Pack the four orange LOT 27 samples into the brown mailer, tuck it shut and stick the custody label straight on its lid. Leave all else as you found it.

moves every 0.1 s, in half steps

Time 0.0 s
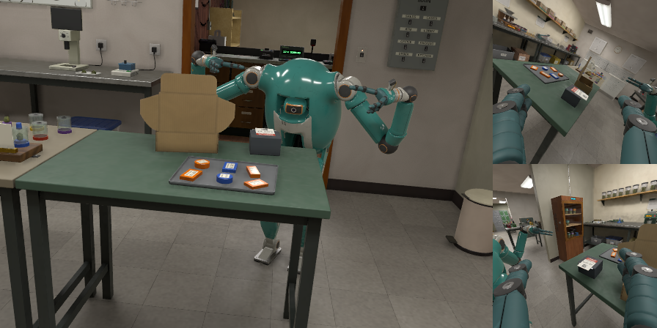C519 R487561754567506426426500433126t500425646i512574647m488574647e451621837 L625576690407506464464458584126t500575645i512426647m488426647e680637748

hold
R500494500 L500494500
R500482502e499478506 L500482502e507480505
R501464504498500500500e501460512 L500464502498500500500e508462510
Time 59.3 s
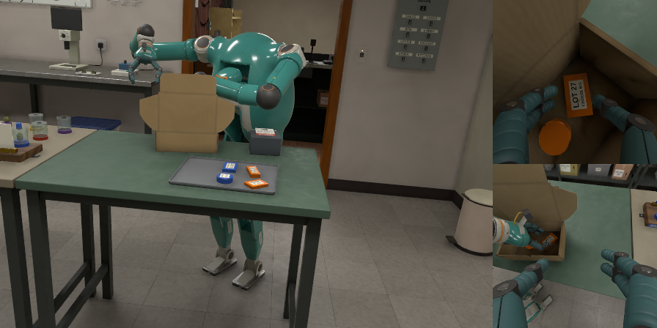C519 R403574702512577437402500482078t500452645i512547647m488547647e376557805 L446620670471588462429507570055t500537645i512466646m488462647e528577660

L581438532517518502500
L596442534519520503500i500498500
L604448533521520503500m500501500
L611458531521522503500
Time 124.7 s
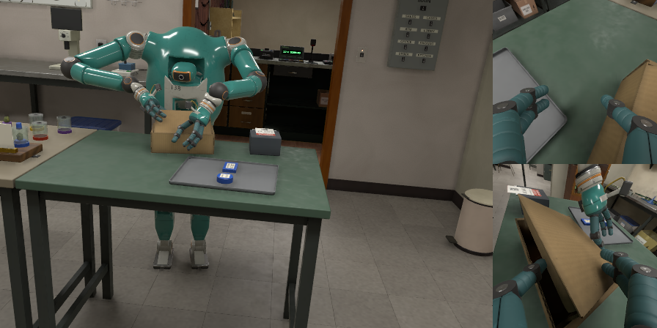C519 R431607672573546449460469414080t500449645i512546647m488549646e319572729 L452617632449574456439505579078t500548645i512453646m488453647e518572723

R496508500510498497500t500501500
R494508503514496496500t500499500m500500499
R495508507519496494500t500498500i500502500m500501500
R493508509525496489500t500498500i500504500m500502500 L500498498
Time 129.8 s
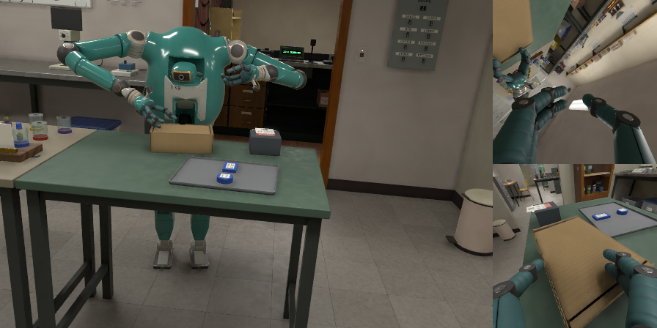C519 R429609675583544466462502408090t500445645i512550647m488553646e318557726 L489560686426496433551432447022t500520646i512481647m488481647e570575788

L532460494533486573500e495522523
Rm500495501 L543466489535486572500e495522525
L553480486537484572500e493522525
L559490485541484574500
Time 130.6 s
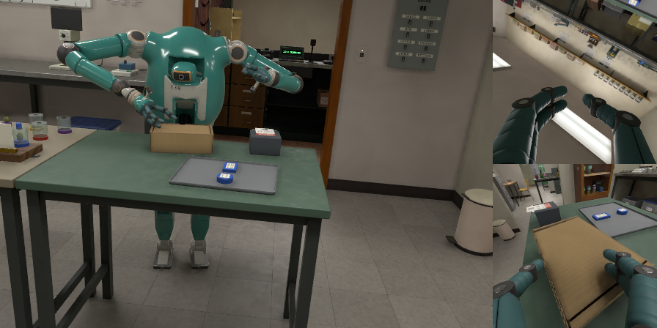C519 R429609675583544466462502408090t500445645i512550647m488553646e318557726 L514558681464482409580545460022t500520646i512481647m488481647e568582800

Rm500495501 L552556498548484565500e491520527
L545562503548486561500e491514527
L537568508547486557500e491512527
L526572515545488555500e491512527
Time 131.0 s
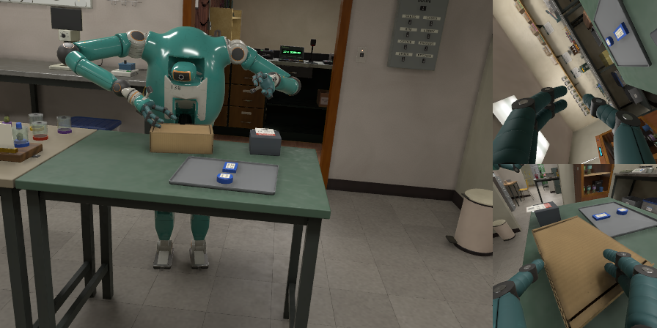C519 R429609675583544466462502408089t500445645i512550647m488553646e318557726 L524572682477503403552585490022t500520646i512481647m488481647e566585806

L517570520545490551500e493510525
L509566525542492545500e495508523
L503560526539494540500e495506523
L499556526535496536500e494506519
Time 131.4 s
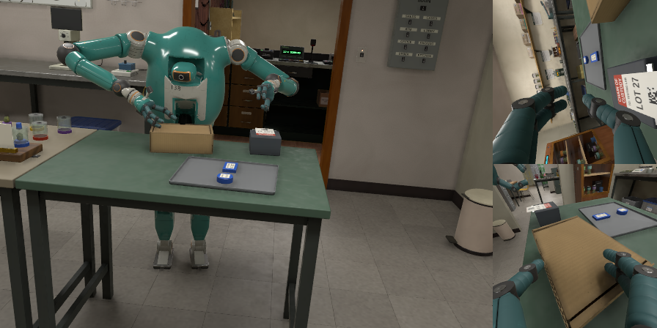C519 R429609675583544466462502408089t500445645i512550647m488553646e318557726 L525587687478524406522596520022t500520646i512481647m488481647e564587811

L495544527530496533500e496502519
L493542527527496527500e496502515
L491530523523498521500e497502512
L492524517518500518500e497502508
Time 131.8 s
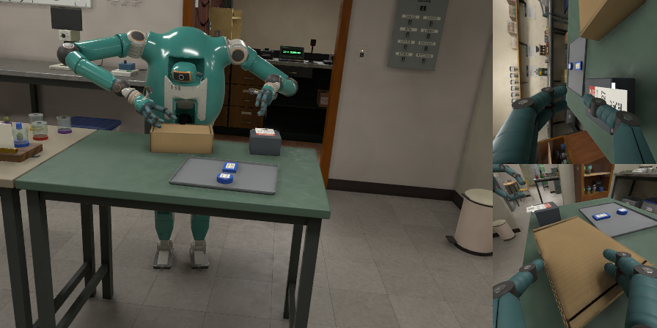C519 R429609675583544466462502408089t500445645i512550647m488553646e318557726 L523595693474537411503593538022t500520646i512481647m488481647e563588814

L495518513514500512500
L497510508507500507500
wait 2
Rm500496500
hold
L500502498
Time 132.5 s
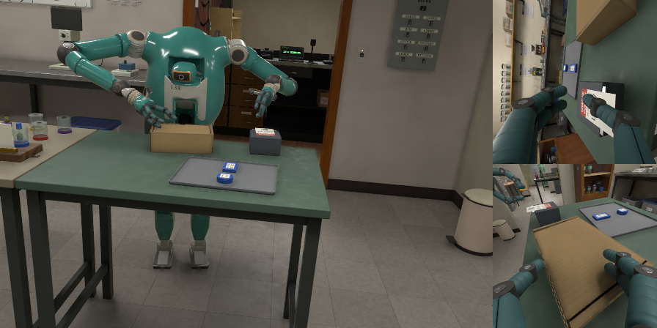C519 R429609675583544466462502408089t500445645i512550647m488553646e318557726 L523597695472540413498591542022t500520646i512481647m488481647e563588816

R501506506 L507514507498496498500
R501496506 L514530518494494497500
R495486505508502501500 L519542526490492497500
R488478499510502501500 L521544524490492497500
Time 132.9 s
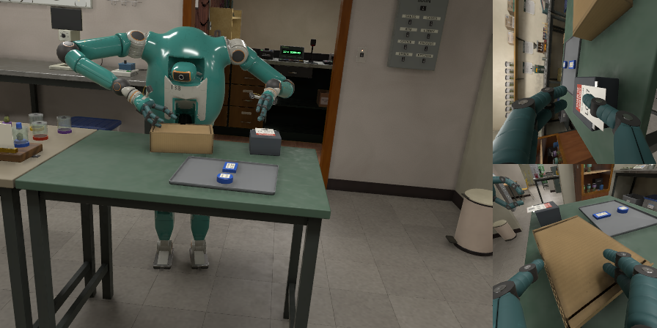C519 R429609676583545467461504408088t500445645i512550647m488550646e318555725 L525601697475537411499592539022t500520646i512481647m488481647e559592822

R481476494512502503500t500501500i500502500m500501500 L519546522489492495500
R479476491510504503500t500502500m500503500 L517544520491492495500
R479484491510504503500 L511532511
R475492493512504503500 L506518501498498500500
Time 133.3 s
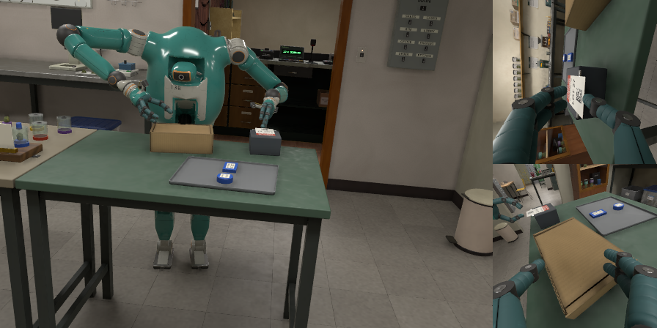C519 R425604674582548468459510409088t500446645i512551647m488551646e321535722 L529610702481532407499595532022t500520646i512481647m488481647e553596830

R472490489511504505500 L503512496
R473494491511504505500 L501512494
R473494491511504505500 L499508494
R472494489511504505500 L500508496
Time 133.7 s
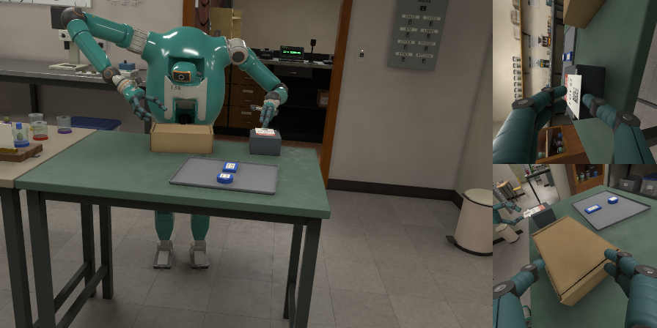C519 R418601672579553470455516412088t500446645i512551647m488552646e327520721 L529613701482531407499595532022t500520646i512481647m488481647e552597829

R474494489511504505500e516464502 L502510496
R475494491510504503500 L501510494
R464490486517508504500e519458506 L501508492
R447484478523510505500e519452510 L500504486
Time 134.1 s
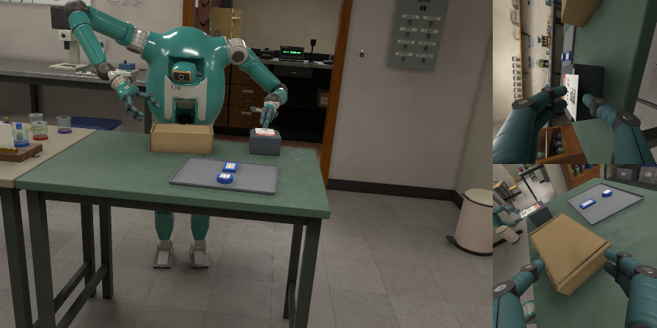C519 R412599669577557471451523416088t500446645i512551647m488552646e330512722 L529614699482531407499595532022t500520646i512481647m488481647e552598828

R436478474525510507500e504462518 L502502484
R436480474525510509500e490480519 L500502484500498500500
R443484477523510509500e484496516 L499500488
R458490483519508506500e489500509 L499502492
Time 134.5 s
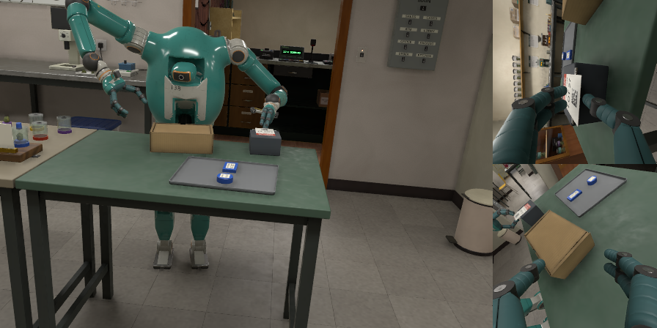C519 R399595664572565477444534424088t500446645i512551647m488552646e329507726 L529615696482531406499595531022t500520646i512481647m488481647e552600825

R479494491 L502502496
hold
hold
hold
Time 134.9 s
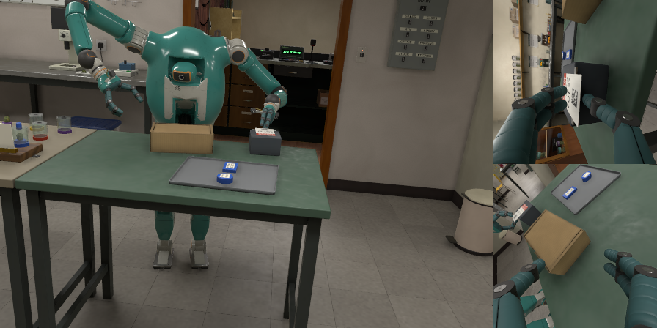C519 R396594663571567478443537427088t500446645i512551647m488552646e329507726 L530615695482531406499595531022t500520646i512481647m488481647e552600824

hold
hold
L500500502
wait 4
R503500496
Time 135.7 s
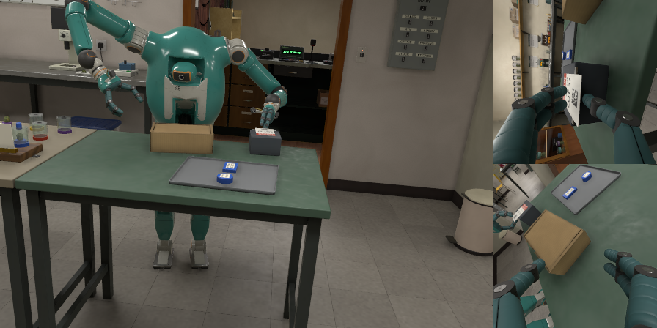C519 R396594663571567478443537427088t500446645i512551647m488552646e329507726 L530615696482531406499595531022t500520646i512481647m488481647e552600825

R511496489496502500500
R518494480492502499500
R525490471488504497500
R532488462484504498500 L498500500
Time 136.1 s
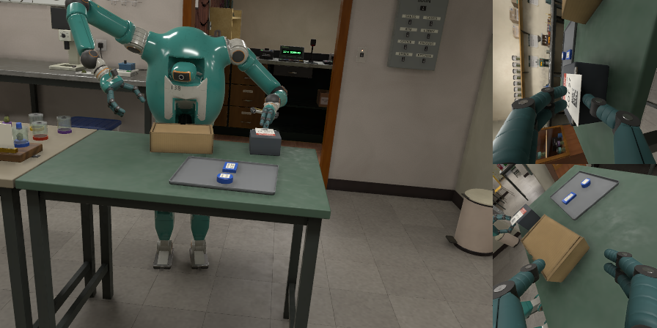C519 R399593660571565475442534426088t500446645i512551647m488552646e330507725 L530615696482531406499595531022t500520646i512481647m488481647e552600825

R539484455482506498500
R546480448479508496500 L500500500
R550478446477510497500
R552476443477510497500
